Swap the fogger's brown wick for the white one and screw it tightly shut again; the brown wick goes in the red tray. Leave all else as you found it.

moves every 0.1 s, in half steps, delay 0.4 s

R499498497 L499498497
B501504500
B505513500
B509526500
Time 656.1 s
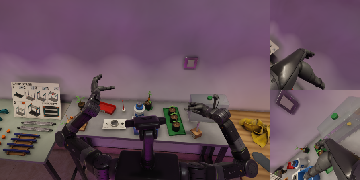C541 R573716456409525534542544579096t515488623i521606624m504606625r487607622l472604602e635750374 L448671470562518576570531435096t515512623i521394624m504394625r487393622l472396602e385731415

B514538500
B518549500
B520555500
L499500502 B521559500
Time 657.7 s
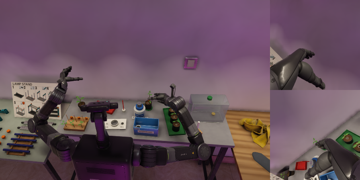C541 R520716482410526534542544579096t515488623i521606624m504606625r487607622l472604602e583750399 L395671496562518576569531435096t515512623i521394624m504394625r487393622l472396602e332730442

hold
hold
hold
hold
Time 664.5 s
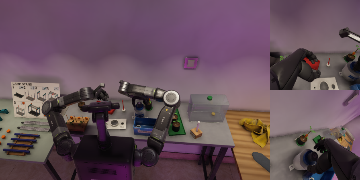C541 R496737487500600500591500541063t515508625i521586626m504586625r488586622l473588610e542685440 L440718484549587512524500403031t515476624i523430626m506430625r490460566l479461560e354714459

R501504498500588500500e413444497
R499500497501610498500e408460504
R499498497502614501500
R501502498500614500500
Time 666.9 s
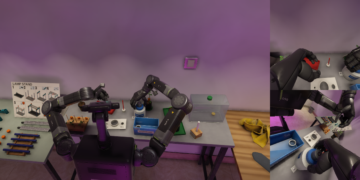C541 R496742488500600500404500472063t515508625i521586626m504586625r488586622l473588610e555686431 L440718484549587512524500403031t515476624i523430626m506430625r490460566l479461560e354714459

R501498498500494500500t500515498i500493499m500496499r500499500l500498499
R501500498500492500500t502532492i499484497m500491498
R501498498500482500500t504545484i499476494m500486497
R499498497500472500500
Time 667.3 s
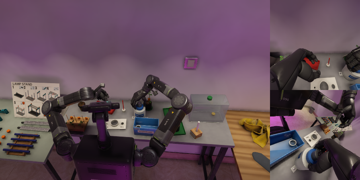C541 R496742487501600500404501470052t516513625i521580626m504580625r488575622l473578609e555686432 L440718483549587512524500403031t515476624i523430626m506430625r490460566l479461560e354714459

R497498497500464500500t503545483i499471493m501482495r500496500l500496500
R497498497500460500500
R497498497500456500500
R497498497501450498500
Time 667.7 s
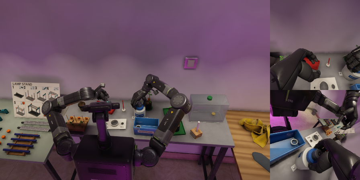C541 R496742487500600500410500457049t516517624i521581626m503580625r488575622l473577609e553687434 L441718484549587512524500403031t515476624i523430626m506430625r490460566l479461560e354714459

R497498497501438498500
R497498497500424500500
R497498497500408500500
R497498495500396500500e429506536
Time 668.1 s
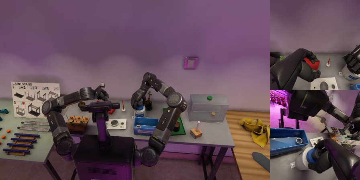C541 R496742488500600500424500435048t516517625i520580626m503580625r488572622l473574609e548689439 L441718484549587512524500403031t515476624i523430626m506430625r490460566l479461560e354714459

R497498495501392498500e414468518
R497498495501392498500e407442501
R499496496501392498500t501545483i500472493e420440489
R500498494499392497500
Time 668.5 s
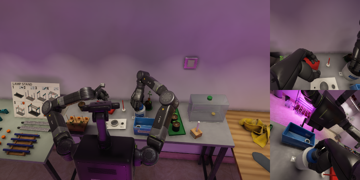C541 R496742488499600501475500403048t516516625i520580626m503579625r488572622l473574609e536692447 L441718484549587512524500403031t515476624i523430626m506430625r490460566l479461560e354714459

R502498494499390497500
R502498494501388498500e499474483
R502496494500388500500
R502496494500390500500
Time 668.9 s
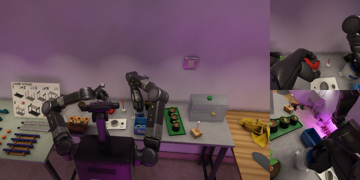C541 R496742488500600500555500416048t516516625i521579625m504579625r488572622l473574609e522682446 L440718484549587512524500403031t515476624i523430626m506430625r490460566l479461560e354714459

R502498494499388497500e538474468
R504498495501388498500
R504496495500388500500
R503496497500388500500e576496460
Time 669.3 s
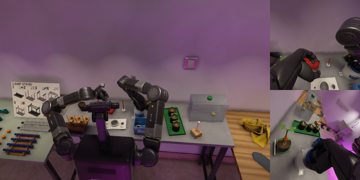C541 R495742488500600500595500469048t515516625i521579625m504579625r488572622l473574609e525677441 L440718484549586512524500403031t515476624i523430626m506430625r490460566l479461560e354714459

R503498497500388500500
R503498497501388498500
R505496497500390500500e599532454
R505496497500388500500
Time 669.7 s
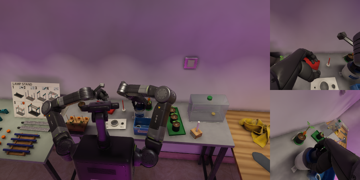C541 R495742488500600500590500544048t515516625i521579625m504579625r488572622l473574609e537674434 L440718484549586512524500403031t515476624i523430626m506430625r490460566l479461560e354714459

R505498497502390501500
R505498497502390501500e586564456
R504498499502392501500t503544484i499473494m501483496
R504498499502400501500
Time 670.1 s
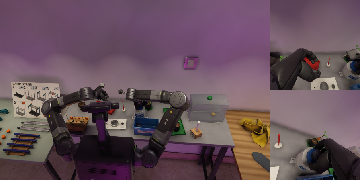C541 R495742487500600499534501594048t515516625i521579625m504579625r488572622l473574609e555679426 L440718483549586512524500403031t515476624i523430626m506430625r490460566l479461560e354714459

R504496501502426501500
R502498501501462503500
hold
hold
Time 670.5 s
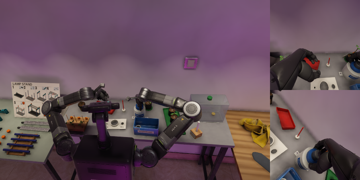C541 R496742487501600500462501593049t515516625i522580626m504580625r488572622l473574609e570692419 L440718483549587512524500403031t515476624i523430626m506430625r490460566l479461560e354714459

Rt503542486i498474494m500483496
R502498501500496500500t501521496i499487499m500492499
R502498501500492500500t500499500i501500500m501500500
Ri500501500m500501500r500501500l500501500
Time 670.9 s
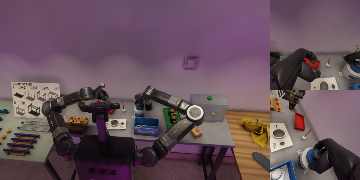C541 R496742487500600500447500585049t515516625i522580626m504580625r488572622l473574609e571695419 L441718483549587512524500403031t515476624i523430626m506430625r490460566l479461560e354714459

R501498498500500500500t499499500i500502500m500502500r500502500l500502500e499494497
R501498498500532500500t499500500i500502500m500502500r500503500l500503500e491474495
R499498497500568500500t499498500i500503500m500503500r500504500l500504500
R497496497501592498500t499490499i500509500m500508500r500513500l500511500
R497496497501602498500t500493500i499508500m500506500l500509500
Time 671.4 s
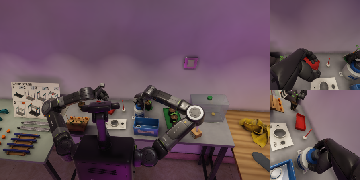C541 R496742487500600500444500583053t516513625i522581626m505581626r488572622l473574609e572695419 L441718484549587512524500403031t515476624i523430626m506430625r490460566l479461560e354714459

R498498499502610501500t500496500i499503500m500503500e421432535
R498498499502612501500t500501500i499498500m500498500l500503500
R498496499503612499500t500502500i500496500
R499498497500612500500l500502500e396462548
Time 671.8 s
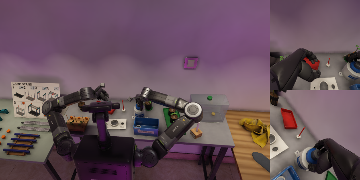C541 R496742487500600499497501600068t515506624i522590626m504588626r487584622l473585610e564685421 L441718483549587512524500403031t515476624i523430626m506430625r490460566l479461560e354714459

R499498497500612500500
R501498498500612500500t500501500
R501498498498612499500e414500544
R501498498500612500500
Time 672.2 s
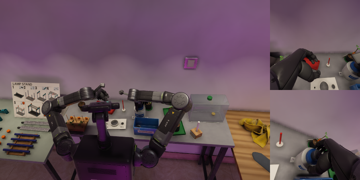C541 R496742487500600501561499579065t515507624i521587626m504586626r487586622l472588609e545675430 L440718484549587512524500403031t515476624i523430626m506430625r490460566l479461560e354714459

R499500496500612500500
R501500496500612500500
R501500498499610502500e465528531
R503498499500610500500
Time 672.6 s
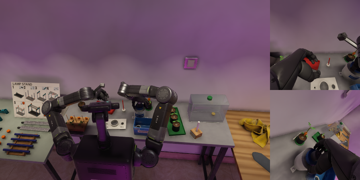C541 R496741488500600500600500504064t515508624i521586626m504586626r487586622l472588609e529674438 L440718484549587512524500403031t515476624i523430626m506430625r490460566l479461560e354714459

R501498498502610501500
R503498497502610501500
R503498497502610501500
R503498497500610500500e551532506
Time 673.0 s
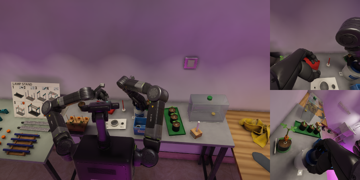C541 R496742487500600500580500440064t515508624i521586626m504586626r487586622l472588609e521679444 L440718484549587512524500403031t515476624i523430626m506430625r490460566l479461560e354714459

R503498497499610502500
R503500497499612502500
R503498497502612501500e579502469
R501498496502610501500e595512459
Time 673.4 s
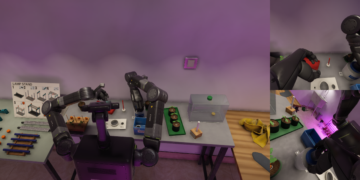C541 R495742487501600501506501400064t515508624i521586626m504586626r487586622l472588609e526684446 L440718483549587512524500403031t515476624i523430626m506430625r490460566l479461560e354714459

R501498496502610501500
R501498498501610503500e592504437
R499496497501584503500
R499496497501542503500
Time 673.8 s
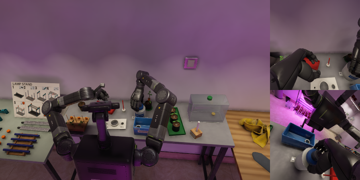C541 R496742487501600500441501419064t515508624i521586626m504586626r487586622l472588609e543686441 L440718484549587512524500403031t515476624i523430626m506430625r490460566l479461560e354714459

hold
hold
hold
R499498496501496498500t500503500i500498500m500496500r500497500l500498500
